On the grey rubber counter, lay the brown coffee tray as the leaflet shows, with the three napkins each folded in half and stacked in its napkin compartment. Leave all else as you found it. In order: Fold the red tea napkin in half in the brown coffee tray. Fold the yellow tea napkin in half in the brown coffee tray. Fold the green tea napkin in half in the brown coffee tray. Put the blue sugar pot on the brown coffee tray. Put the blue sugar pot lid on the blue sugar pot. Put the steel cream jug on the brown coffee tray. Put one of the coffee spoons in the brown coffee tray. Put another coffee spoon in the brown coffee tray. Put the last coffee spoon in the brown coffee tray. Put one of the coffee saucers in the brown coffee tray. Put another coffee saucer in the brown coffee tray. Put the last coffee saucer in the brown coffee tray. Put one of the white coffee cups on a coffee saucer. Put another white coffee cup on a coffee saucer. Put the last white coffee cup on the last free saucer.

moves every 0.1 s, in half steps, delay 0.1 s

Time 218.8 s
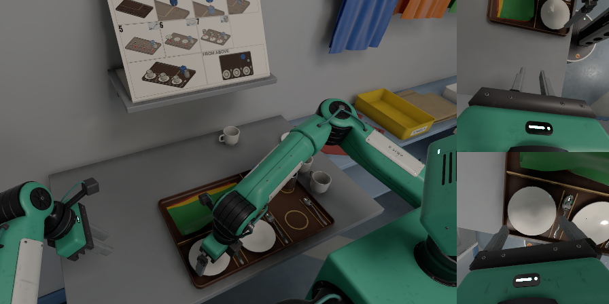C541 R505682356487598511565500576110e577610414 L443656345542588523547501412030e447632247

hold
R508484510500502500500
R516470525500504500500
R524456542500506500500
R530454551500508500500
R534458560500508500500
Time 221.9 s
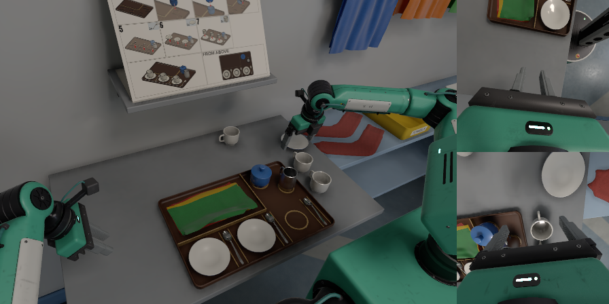C541 R574666461491599515587500550110e671612442 L443656345542588523547501412030e447632246

R537508564500504500500
R532516562
R528528559
R525540556
R518546543
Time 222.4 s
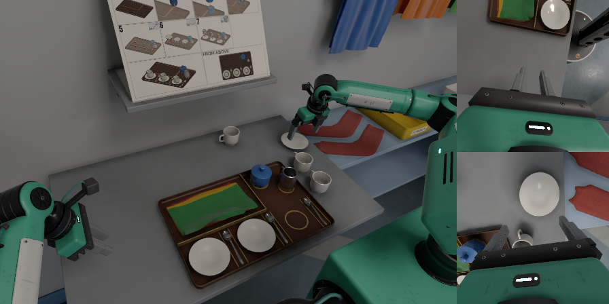C541 R583670478492599515588500547110e676616442 L443656345542588523547501412030e447632246

R509544531
R502544518
R501542512
R501534504e491510504
R502522502
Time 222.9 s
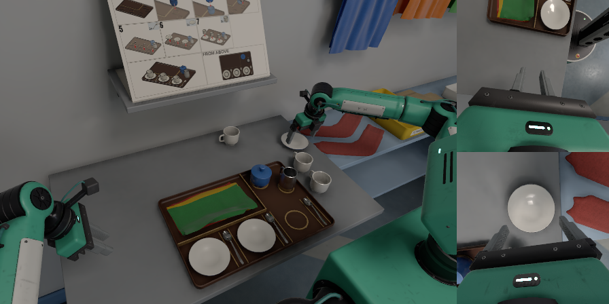C541 R585683486492599515588500547110e675622443 L443656345542588523547501412030e447632246

R502510500
hold
hold
hold
R500502498
R500508498
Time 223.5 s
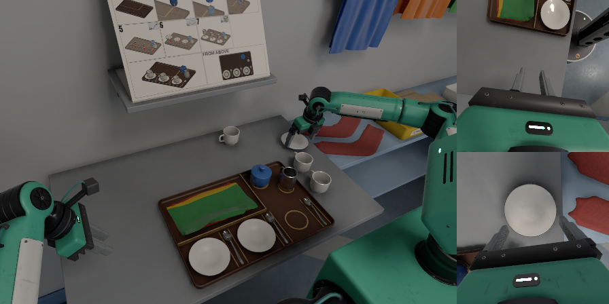C541 R585686486492599515588500547110e675622443 L443656345542588523547501412030e447631246

R500512498
R500514500
R500510502
R498506502
R497502505
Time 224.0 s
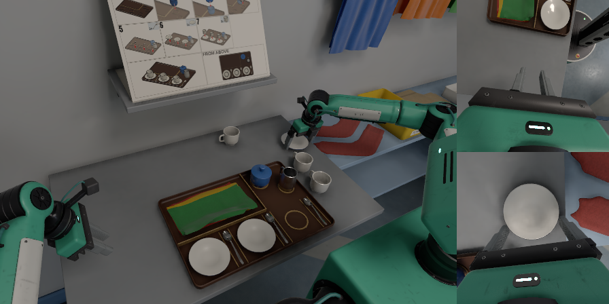C541 R584689486492599515588500547110e674624443 L443656345542588523547501412030e447631246

R497500507
R500498508
R499498506
hold
hold
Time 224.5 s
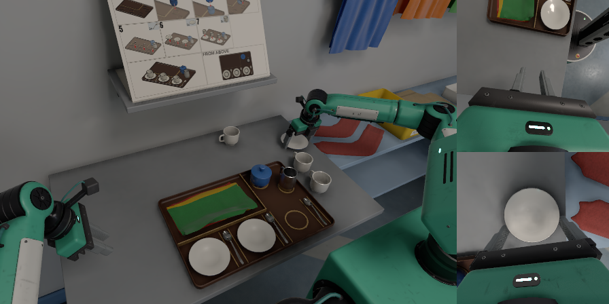C541 R583689488492599515588500547110e672624444 L443656345542588523547501412030e447631246

hold
R502500500500500500495
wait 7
R502494500
R502488498
R502478498
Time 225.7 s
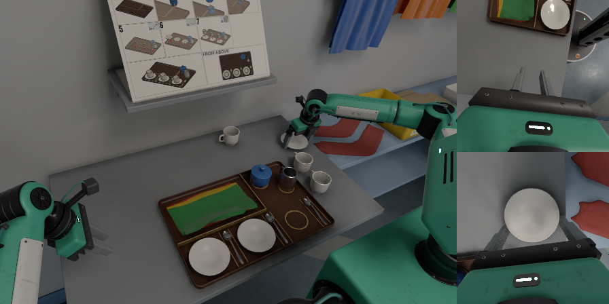C541 R583689488492599515588500547109e672624444 L443656345542588523547501412030e447631246

R501466494
R498450490
R493438485
R487438476
R485442469
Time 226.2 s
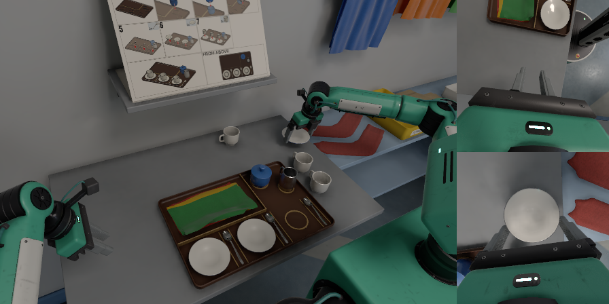C541 R582679486492599515588500547109e672620443 L443656345542588523547501412030e447631246

R484450454e491474498
R483456440e495474497
R484466428e499478496
R485474425e499482496
R489484425e499484496
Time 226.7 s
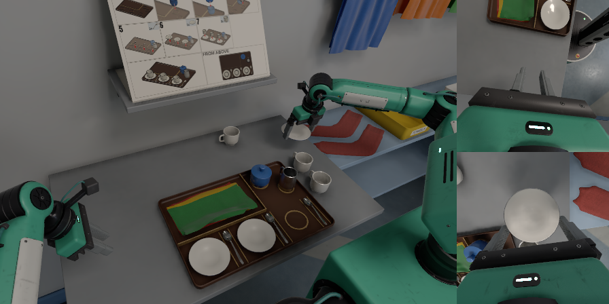C541 R577667473492598515588500547109e672613442 L443656345542588523547501412030e447631246

R491490424
R496494425
R498494425
R497496423
R497496421
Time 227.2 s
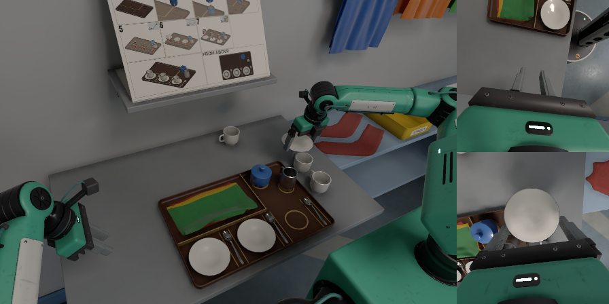C541 R575665453492598516588500547109e672610441 L443656345542588523547501412030e447632246

R499496422
R499496422
R497496423e484488502
R495498421e478482501
R492498420e467482501
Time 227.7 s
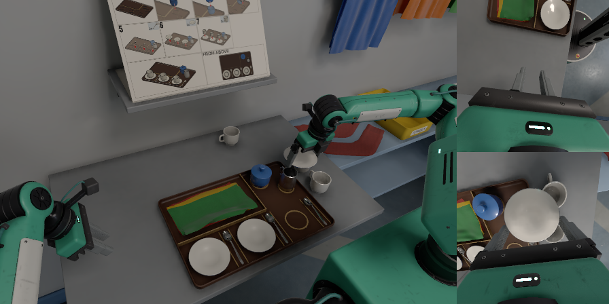C541 R574665433492598516588499547109e669608441 L443656345542588523547501412030e447632246

R490500418e462484502
R488500417e456486504
R488502417e451486503
R488504421e449484501
R492506426
